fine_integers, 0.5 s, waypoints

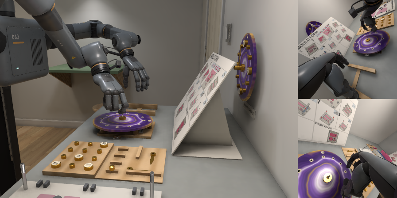R 514 -125 65, 0 -2 -100, 70 -71 1, 18, tips 17 22 108, 26 71 109, 6 44 74, -13 40 67. L 507 157 101, -1 0 -100, -80 60 0, 82, tips 17 3 124, 28 -96 124, 6 -96 125, -17 -96 121. Base. Camera 765 -876 313, -17 95 -25, 98 18 0
51388,-12546,6526,28925,11815,-47,1848,1673,2218,10772,2614,7071,10898,560,4362,7443,-1311,4028,6667,50719,15719,10057,13942,-28075,16,8209,1706,287,12360,2806,-9572,12450,560,-9573,12466,-1700,-9610,12100,0,0,0

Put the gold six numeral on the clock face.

48182,-23585,5356,24702,19316,-108,1837,1682,2228,10772,2648,7108,10921,560,4364,7455,-1313,4028,6678,50694,15616,10083,13952,-28088,-9,8213,1701,207,12380,2798,-9591,12447,560,-9591,12466,-1708,-9591,12101,-2,0,-3
